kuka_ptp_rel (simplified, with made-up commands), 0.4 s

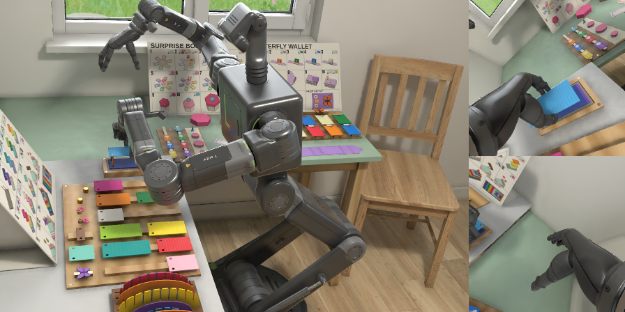R joints 100 99 -59 122 -88 84 -155, 368 -430 255, 0 0 -100, 100 0 0, 96, tips 15 -12 123, 21 106 124, 4 106 125, -13 107 122, -28 104 102. L joints 79 1 -75 93 75 -68 -7, 377 -190 68, 0 0 -100, 7 100 0, 52, tips 15 -11 124, 24 -79 126, 6 -79 125, -10 -43 56, -22 -42 51. Torso joints 192. Base. Camera 711 1493 1060, -33 -80 -50, -94 33 10

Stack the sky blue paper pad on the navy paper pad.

L: PTP_REL {A1 -0.67, A2 0.31, A3 -0.47, A4 -0.05, A5 -0.78, A6 0.58, A7 -0.21}
L: GRIP(37.0)
